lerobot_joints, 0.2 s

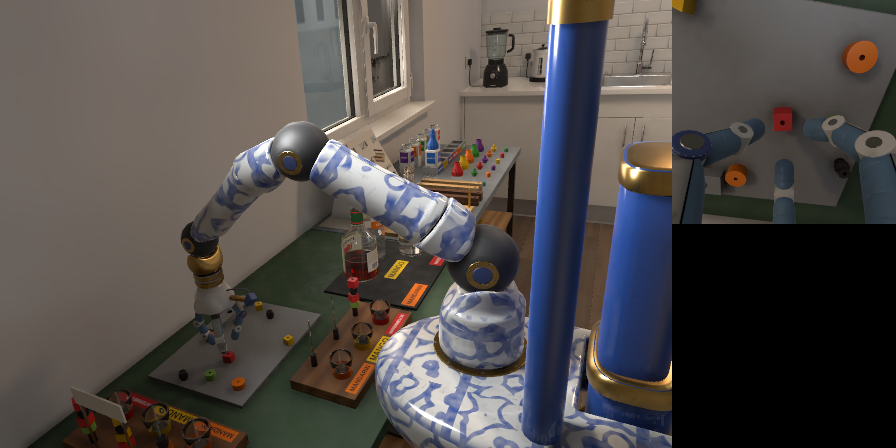R joints -14 51 -10 82 10 48 -70, 604 70 68, 1 -1 -100, 33 94 0, 38, tips 0 -27 147, 24 14 146, -23 14 147. Torso joints 535. Base. Camera -103 709 707, 48 -79 -39, -87 -48 -9
{"j1.pos": -14.0, "j2.pos": 51.2, "j3.pos": -10.0, "j4.pos": 81.6, "j5.pos": 10.0, "j6.pos": 47.8, "j7.pos": -69.9, "grip.pos": 27, "thumb_x.pos": 0.0, "thumb_y.pos": -26.9, "thumb_z.pos": 147.0, "index_x.pos": 23.8, "index_y.pos": 13.6, "index_z.pos": 146.4, "middle_x.pos": -23.3, "middle_y.pos": 13.8, "middle_z.pos": 147.1, "t1.pos": 535.5, "forward.pos": 0.0, "left.pos": 0.0, "turn_left.pos": 0.0}

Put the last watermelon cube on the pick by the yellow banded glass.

{"j1.pos": -13.8, "j2.pos": 51.4, "j3.pos": -9.9, "j4.pos": 81.8, "j5.pos": 10.0, "j6.pos": 47.2, "j7.pos": -70.1, "grip.pos": 27, "thumb_x.pos": 0.0, "thumb_y.pos": -26.9, "thumb_z.pos": 147.0, "index_x.pos": 24.0, "index_y.pos": 13.5, "index_z.pos": 146.8, "middle_x.pos": -23.4, "middle_y.pos": 13.9, "middle_z.pos": 147.1, "t1.pos": 535.4, "forward.pos": 0.2, "left.pos": 0.1, "turn_left.pos": 0.0}
